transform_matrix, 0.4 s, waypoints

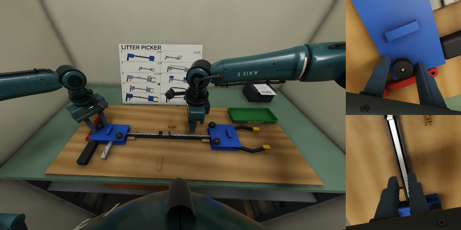R 437 -56 81, -1 -1 -100, 100 1 -1, 14. L 448 316 57, -1 0 -100, -82 57 1, 37. Base. Head 2 43. Camera 112 3 442, 73 3 -68, 4 -100 0
right matrix: -0.005 1.000 -0.006 0.437 1.000 0.005 -0.006 -0.056 -0.006 -0.006 -1.000 0.081; gripper: 0.014
left matrix: -0.568 -0.823 -0.006 0.448 -0.823 0.568 0.000 0.316 0.003 0.005 -1.000 0.057; gripper: 0.037
base: 0.000 0.000 0.000
head: 0.041 0.751

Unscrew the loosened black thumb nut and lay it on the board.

right matrix: -0.008 1.000 -0.009 0.437 1.000 0.008 -0.005 -0.056 -0.005 -0.009 -1.000 0.080
left matrix: -0.947 -0.321 -0.007 0.449 -0.321 0.947 -0.004 0.316 0.008 -0.002 -1.000 0.057; gripper: 0.001
head: 0.046 0.750
